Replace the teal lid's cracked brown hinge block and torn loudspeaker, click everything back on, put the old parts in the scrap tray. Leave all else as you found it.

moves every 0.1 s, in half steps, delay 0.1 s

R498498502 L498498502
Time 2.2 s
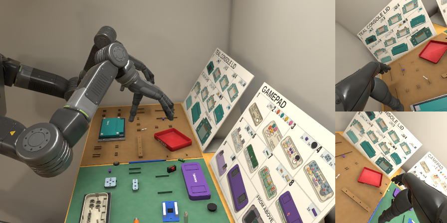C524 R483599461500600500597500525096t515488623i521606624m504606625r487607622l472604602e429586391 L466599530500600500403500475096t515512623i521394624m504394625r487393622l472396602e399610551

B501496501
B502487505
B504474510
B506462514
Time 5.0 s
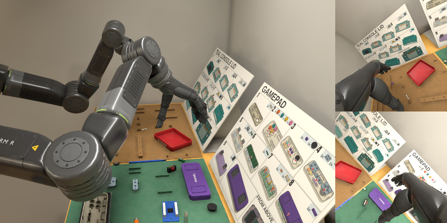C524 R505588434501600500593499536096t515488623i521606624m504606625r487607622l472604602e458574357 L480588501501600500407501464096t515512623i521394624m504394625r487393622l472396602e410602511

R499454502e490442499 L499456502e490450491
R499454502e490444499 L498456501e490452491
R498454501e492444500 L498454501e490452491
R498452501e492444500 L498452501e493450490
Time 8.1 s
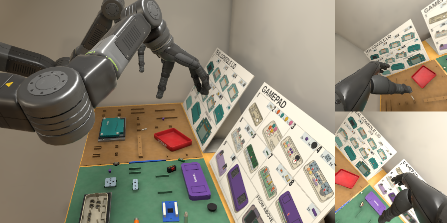C524 R505569435499600500593500536096t515488623i521606624m504606625r487607622l472604602e454546356 L480569502499600500407499464083t565474619i523378616m504375622r487384619l471396602e406578506

Lt483438463i503486486m501483488r497482487l491484485
Lt483471483m501491492r498491492l494490488
Lt489493498i498506506m500500499r499496496l498497496
Lt496508507i492529523m499530516r500512509l499500500
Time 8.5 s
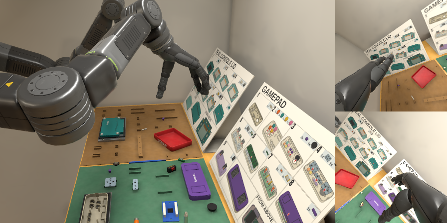C524 R505569435499600500593500536096t515488623i521606624m504606625r487607622l472604602e454546356 L480569502499600500407499464031t562400576i527358598m505351606r483361604l461379588e406578506

Lt490522512i489562530m499577513r503555517l503528516
Lt481536510i493582520m501598477r506592493l511568507
Lt469545499i498564507m503573456r507583454l516578478
Lt474534494i501533498m502531459r505545450l512553459
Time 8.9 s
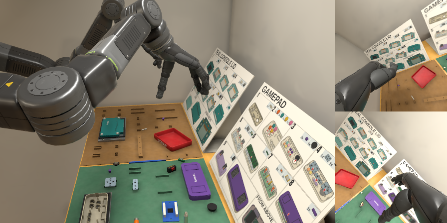C524 R505569435499600500593500536096t515488623i521606624m504606625r487607622l472604602e454545356 L480569502499600500407499464000t546425589i516428629m505442607r486436613l469427604e406578506

Lt483522494i500510498r502510470l507517466
Lt492508497i500504499m500502493r500501493l503502487
Lt497503499m500501495r500500495l501500494
L486498503498502496500t498502499i500503499e492508512
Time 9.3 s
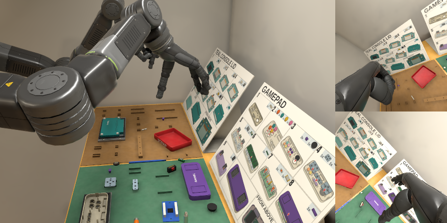C524 R505569435499600500593500536096t515488623i521606624m504606625r487607622l472604602e454545356 L480569502499600500407499464000t524453582i517447626m506457577r490461570l477462563e406578506

L472500503496506492500i500503499e481518528
L449506507492510487500t497502499i500503499e464536550
L428514510488516485500t498501499e444550566
L412526513485520480500e419562581
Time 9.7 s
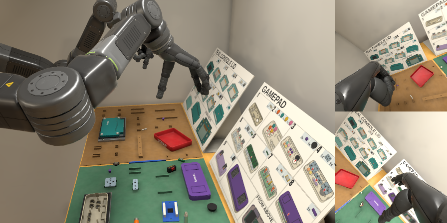C524 R505569434499600500593501536096t515488623i521606624m504606625r487607622l472604602e454545356 L474570502505600497405504468000t522455581i517451625m506457574r490460566l478461560e403581511

L405538513484524477500e395572584
L406554511482526476500e379586561
L412564509480528477500
L422576508480526477500
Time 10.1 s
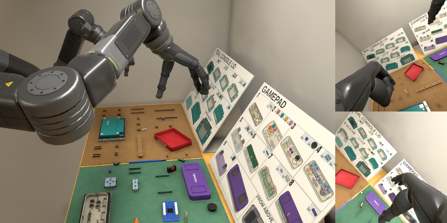C524 R505569435499600500593500536096t515488623i521606624m504606625r487607622l472604602e454546356 L457578504519597485403516482000t521456580i517452625m506457574r490460566l478461560e384595525

L432584508481526475500
L444592508481526475500
L454596508481526475500
L467598507482524476500
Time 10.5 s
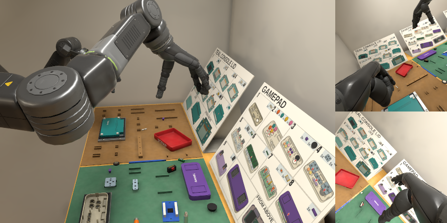C524 R505569435499600500593500536096t515488623i521606624m504606625r487607622l472604602e454546356 L447593504529591470405529495000t521456580i517452625m506457574r490460566l478461560e356613525

L477596506484522477500e404532460
L485584504485520480500e434522465
L491572503488516482500
L494552501492512487500
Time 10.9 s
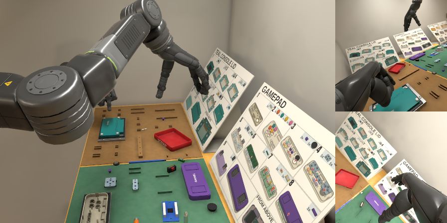C524 R505569435500600500593500536096t515488623i521606624m504606625r487607622l472604602e454546356 L442613505537580453411545506000t521456580i517452625m506457574r490460566l478461560e336620518

L496536502494508491500
L497520501496504495500
hold
L498500499
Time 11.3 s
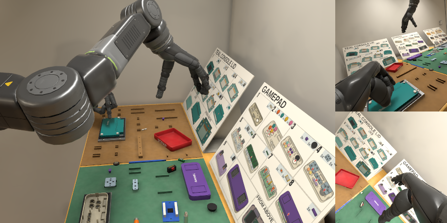C524 R505569435500600500593500536096t515488623i521606624m504606625r487607622l472604602e454546356 L441619505540576449414550508000t521456580i517452625m506457574r490460566l478461560e332621515

hold
hold
hold
L498498499
L497496498500502500500
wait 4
R495500504503500499500
R491504513509500504500
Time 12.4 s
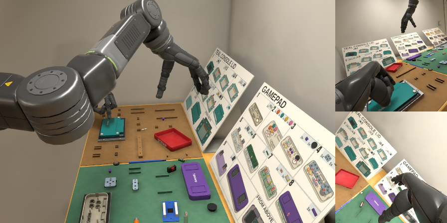C524 R505569435500600500593500536096t515488623i521606624m504606625r487607622l472604602e454546356 L441619505539576448414550509000t521456580i517452625m506457574r490460566l478461560e332621515

R484508528516500508500e500506500
R475510541524500514500e500508500
R466512554533500520500e501512503
R455512566542502528500e498520499 L498498499
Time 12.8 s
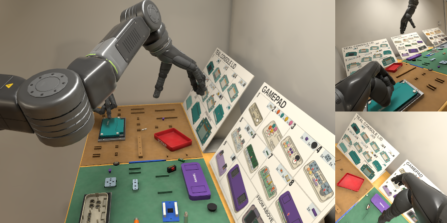C524 R502571440495599509593502537096t515488623i521606624m504606625r487607622l472604602e454547356 L441619505539576448414550509000t521456580i517452625m506457574r490460566l478461560e332621515

R447510575549504535500e498520499
R437504583555506544500e498524499
R430494586559508552500e498526499
R426480588564512562500e497530501
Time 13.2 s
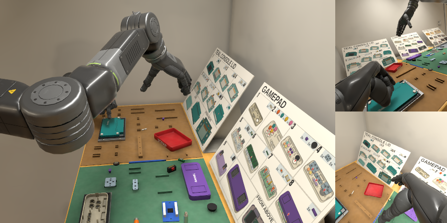C524 R492573455474588539593511536096t515488623i521606624m504606625r487607622l472604602e454550357 L441619505539576448414550509000t521456580i517452625m506457574r490460566l478461560e332621515

R427466584569518573500e497530501
R434452576571522584500e496534499
R445440564572524597500e494540498
R463430552572526608500e493542500
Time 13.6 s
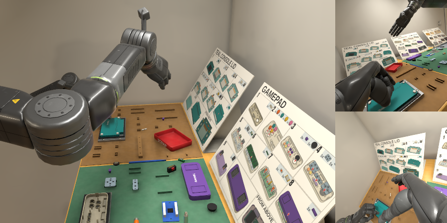C524 R477566473448543574585538537096t515488623i521606624m504606625r487607622l472604602e453556357 L441619505539576448414550509000t521456580i517452625m506457574r490460566l478461560e332621515

R485428536569530619500e491542499
R513432521568532628500e489544498
R537444506566532636500e488544499
R558462496566532643500e489542505
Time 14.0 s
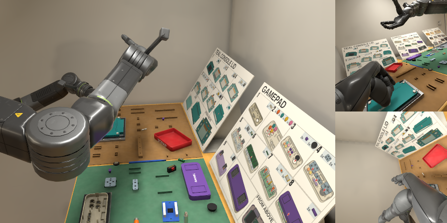C524 R474549482462465586549571550096t515488623i521606624m504606625r487607622l472604602e451564357 L441619505539576448414550509000t521456580i517452625m506457574r490460566l478461560e332621515

R572478493565530647500
R579502493564528649500
R579532493561526649500
R573564491558526650500e496532531
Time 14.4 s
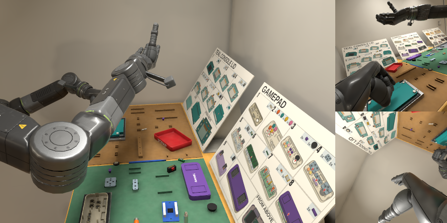C524 R490543480536430561490563577096t515488623i521606624m504606625r487607622l472604602e450572359 L441619505539576448414550509000t521456580i517452625m506457574r490460566l478461560e332621515

R558594489557530649500e496528531
R537614491553532644500e495526533
R509622501550534637500e497524541
R483616515547534631500e498520549
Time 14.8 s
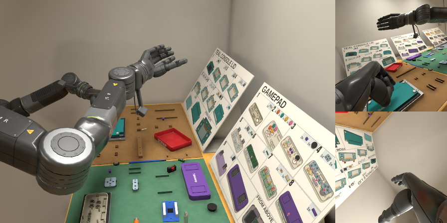C524 R505562478594483529472505596096t515488623i521606624m504606625r487607622l472604602e449577366 L441619505539576448414550509000t521456580i517452625m506457574r490460566l478461560e332621515

R458604527542534620500e500514558
R439588534536534611500e500508560
R427578533529536601500e500504560
R419570530521536591500e498504557
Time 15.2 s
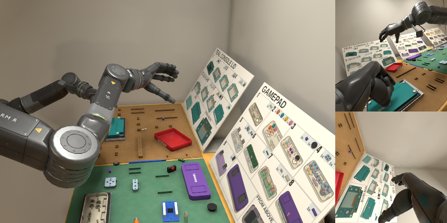C524 R498586481582556513508466594096t515488623i521606624m504606625r487607622l472604602e449581376 L441619505539576448414550509000t521456580i517452625m506457574r490460566l478461560e332621515

R414560524515534582500e497502551
R414550517509532573500e496502545
R417540512505530564500e497500541
R424532509502526554500e496500538
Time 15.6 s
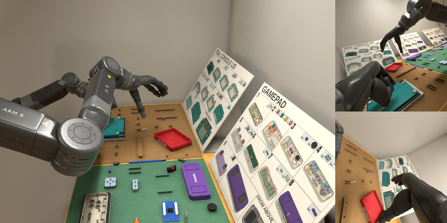C524 R480601486541591507548472583096t515488623i521606624m504606625r487607622l472604602e448582386 L441619505539576448414550509000t521456580i517452625m506457574r490460566l478461560e332621515

R433522506499522545500e496498531
R443516503497520537500e495498528
R454510500495516528500e496498524
R465508498495512521500e499500516
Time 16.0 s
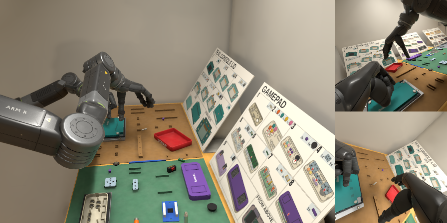C524 R465606488510599502567492573096t515488623i521606624m504606625r487607622l472604602e447582392 L441619505539576448414550509000t521456580i517452625m506457574r490460566l478461560e332621515

R479502498497506512500
R489500498
hold
hold
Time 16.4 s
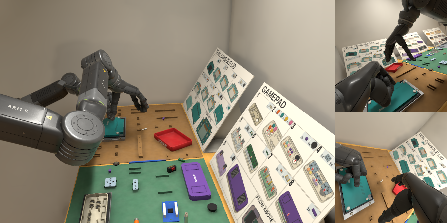C524 R460608488500600500572500569096t515488623i521606624m504606625r487607622l472604602e447582395 L441619505539576448414550509000t521456580i517452625m506457574r490460566l478461560e332621515

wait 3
R501498496
R499496494
R499496494502500501500
hold
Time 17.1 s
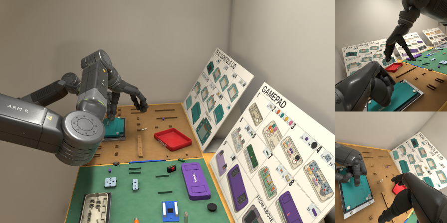C524 R460608488500600500572500570096t515488623i521606624m504606625r487607622l472604602e447582395 L441619505539576448414550509000t521456580i517452625m506457574r490460566l478461560e332621515

hold
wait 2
Ri499500500m500487500r500495501
Ri497500500m500461491r500472499l501485506
Ri495500500m501443468r501440477l505454502
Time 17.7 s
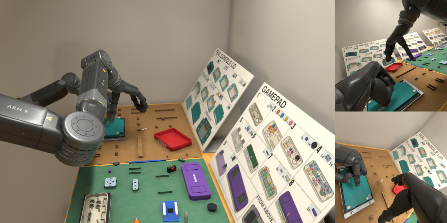C524 R460608487500600500572500570096t515488623i521606624m504599625r488604622l472604602e447582394 L441619505539576448414550509000t521456580i517452625m506457574r490460566l478461560e332621515

Ri495500500m502452453r502440452l507436478
Rm502476459r504464447l506451454
Rm501494478r503491466l504479458
Rr500500487l501499479
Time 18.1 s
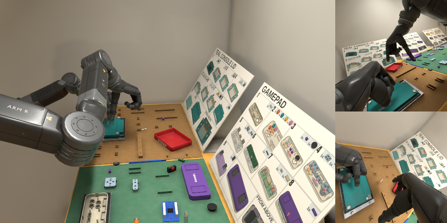C524 R460608487500600500572500570072t515488623i515605624m506544578r490539573l478537574e447582394 L441619505539576448414550509000t521456580i517452625m506457574r490460566l478461560e332621515

Rr500501497l500501493
Rl500501497
Rl500501497
R498498499t500502501i500492502
R484500502t500507502i500487502 L499504504
R464502503t500512501i500484497 L498510511
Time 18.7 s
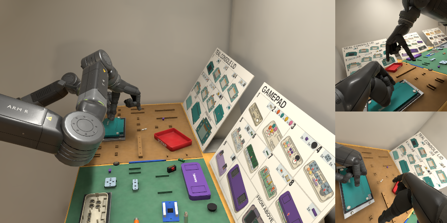C524 R460608488500600500572500570071t515488623i515604624m506544575r490541566l478539560e447582394 L441619505539576448414550509000t521456580i517452625m506457574r490460566l478461560e332621515

R436510505t500513501i500488494 L498522513
R415522508t500510500i500489487 L497532508
R408540511i501489485 L498534503
R417558509t500501498i501489489 L498528499
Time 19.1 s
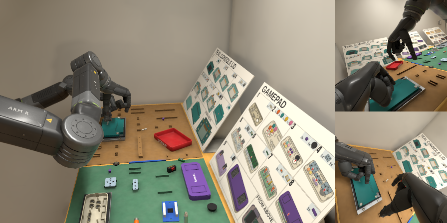C524 R450610489500600500572500570046t515503626i515585619m506544575r490541566l478539560e445585397 L441623508539576448414550509000t521456580i517452625m506457574r490460566l478461560e331621515

R441566506t500505493i501490494 L501520498
R466564501t500510486i501491499e481528499 L501516498
R487548498t500511483i501489500e488516497 L501514498
R497532498500502500500t501510487i501495500 L499514497
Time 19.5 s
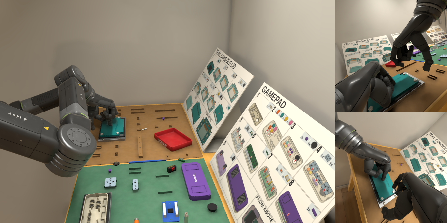C524 R437622491500600500572500570033t516509619i517571608m506544575r490541566l478539560e440592398 L441628508539576448414550509000t521456580i517452625m506457574r490460566l478461560e331622514

R499516497t501509494i500495500 Li500501500
R498506499500500500500t501510498i500498500
Rt501511500
R503498499t501509500
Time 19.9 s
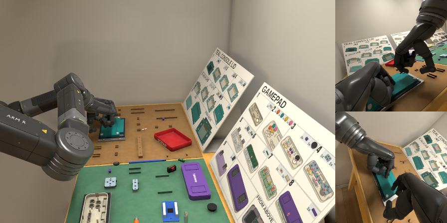C524 R436626490500600500572500569017t516522607i517564608m506544575r490541566l478539560e438594398 L440629508540576448414551509000t521456580i517451625m506457574r490460566l478461560e330622513

Rt500499499i500497499m500500499r500500499
Rt500501498i501493497m500500497r500500498l501500498
Rt501500500i500499500m501500500r500499500l501500500 Li500502499
R503498499t501503501m500500501
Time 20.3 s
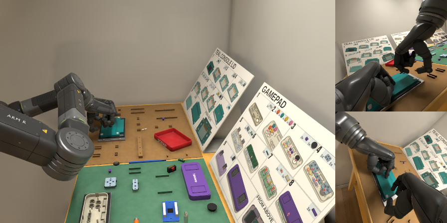C524 R436626490500600500572500569010t517527606i518562607m506543573r490541566l478539559e438594398 L441629508540576448414551509000t521456580i517452625m506457574r490460566l478461560e330622513

Rt500501500i500501500r500500501
R503500499t500502500i500501500
Ri500501500
hold
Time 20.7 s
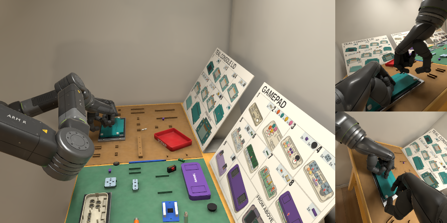C524 R437626491500600500572500569007t518530606i518562607m506543574r490540566l479539560e438594398 L441629508540576448414551509000t521456580i517453624m506457574r490460566l478461560e331622513

R501498498
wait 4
R501510498
R499520497 Li500499500
R499524497
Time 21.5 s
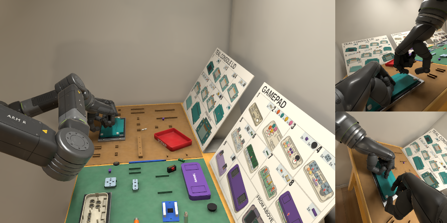C524 R437627491500600500572500569007t518531606i518563608m506543574r490540566l479539560e438594398 L441629508540576448414551509000t521456580i517453624m506457574r490460566l478461560e331622513

R500520500
R500516500
R500510500
R499504497
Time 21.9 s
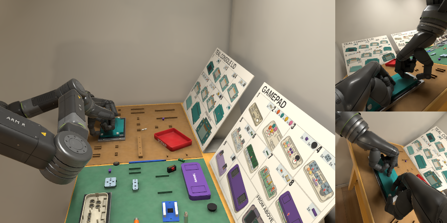C524 R437631491500600500572500569007t518531606i518563608m506543574r490540566l479539560e437596397 L441629508540576448414551509000t521456580i517453624m506457574r490460566l478461560e330622513

hold
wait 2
Rt500505500i500495500 Li499499500
Li499498500
Li499497500
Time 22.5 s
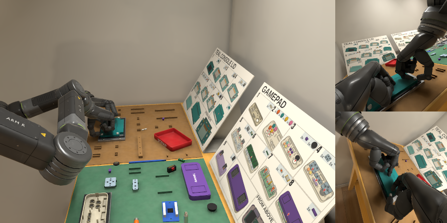C524 R437632491500600500572500569006t518532606i518562608m506543574r490540566l479539560e437596397 L441629508540576448414551509000t521456580i517452624m506457574r490460566l478461560e330622513

Ri501495500
Rt500498500i501495500 Li499496501
Rt500496500i501495500
Ri500495500 Li499496501
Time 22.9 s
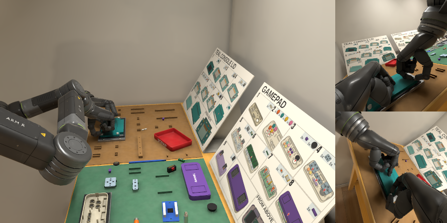C524 R436632491500600500572500569000t518535607i519556608m506543574r490540566l479539560e437596397 L441629508540576448414551509000t521456580i517452625m506457574r490460566l478461560e330622513

Rt500502499i500498499 Li499495501
R501500498t501507498i501496497m500500497r500500497l500500498
Rt501510496i502493495l500500497 Li499495501
R501500498t501509496i502492495m500500497r500500497 Li499494501
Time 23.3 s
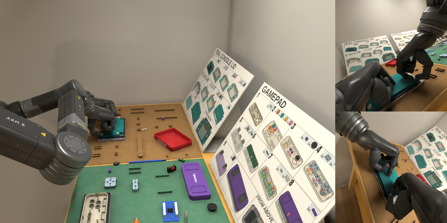C524 R437632491500600500572500569000t518535606i519554608m506543574r490540566l479539559e437596397 L441629508540576448414551509000t521456580i517451625m506457574r490460566l478461560e330622513

R501502498t501510495i501491494m500500497r500500497l501500497
Rm500500497r500500497
Rm500500497r500500497l501501498 Li499494501
Ri502490494m500500497r500500497l500500498
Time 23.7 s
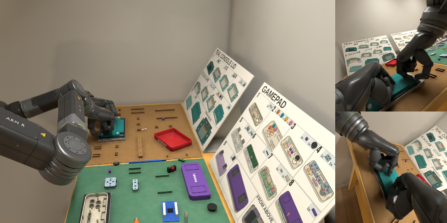C524 R437632491500600500572500569000t517535606i519555608m506544569r490540562l479540556e437596397 L440629508540576448414551509000t521456580i517451625m506457574r490460566l478461560e330622513

hold
Rm500500497r500501497l500500498
Li499494501
Rm500500497l500501498
R501498498
Rm500501498r499501499
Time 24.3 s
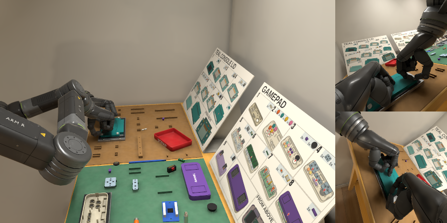C524 R437632491500600500572500569000t518535606i519555608m506544565r491541557l479540552e437596397 L440629508540576448414551509000t521456580i517450625m506457574r490460566l478461560e330622513

R501496498
Rm500501499l500501499
R501494498r500501499
Li498494501
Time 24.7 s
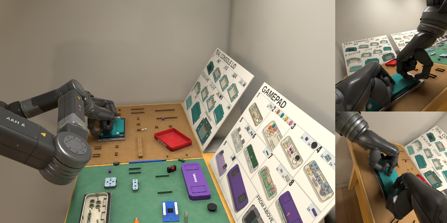C524 R437632491500600500572500569000t518536606i519555609m506544563r490542557l478541552e437596397 L440629508540576448414551509000t521456580i517450625m506457574r490460566l478461560e330622513

hold
hold
R501492498 Li498494501
hold
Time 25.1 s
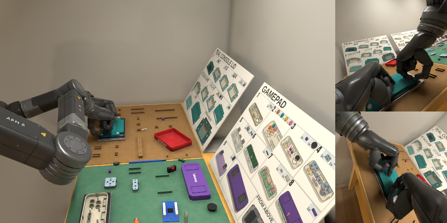C524 R437631491500600500572500569000t518536606i519555609m506545562r490542556l478542551e437596397 L440629508540576448414551509000t521456580i517450625m506457574r490460566l478461560e330622513

R501496498
hold
hold
hold
